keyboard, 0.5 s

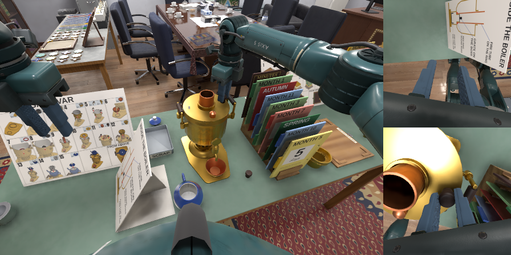R 110 347 505, 0 100 0, 63 0 77, 22. L -258 231 230, 0 100 1, 100 0 0, 33. Base. Head 0 45. Camera 609, 0 70 71, 100 0 0

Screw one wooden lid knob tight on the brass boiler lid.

R> r1 q6 z15
